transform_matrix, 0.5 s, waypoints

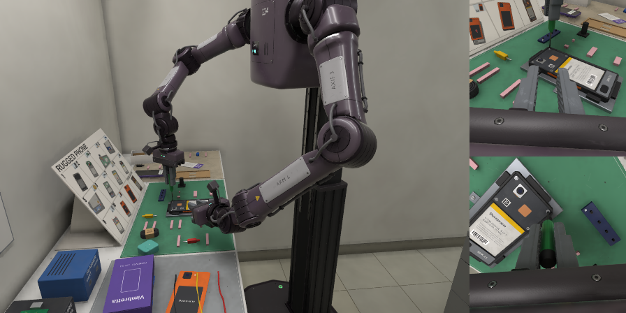R 409 -172 102, 0 0 -100, 65 -76 0, 14. L 354 6 90, 31 -93 -21, -95 -31 0, 20. Base. Camera 504 862 562, -30 -89 -34, -95 32 0
right matrix: 0.760 0.650 0.004 0.409 0.650 -0.760 0.002 -0.172 0.004 0.001 -1.000 0.102; gripper: 0.014
left matrix: 0.069 -0.950 0.306 0.354 -0.195 -0.314 -0.929 0.006 0.978 0.004 -0.207 0.090; gripper: 0.020
base: 0.000 0.000 0.000

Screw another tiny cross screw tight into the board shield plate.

right matrix: 0.940 -0.340 0.002 0.410 -0.340 -0.940 0.001 -0.176 0.001 -0.002 -1.000 0.100; gripper: 0.000
left matrix: 0.069 -0.950 0.306 0.354 -0.195 -0.314 -0.929 0.006 0.978 0.004 -0.206 0.090
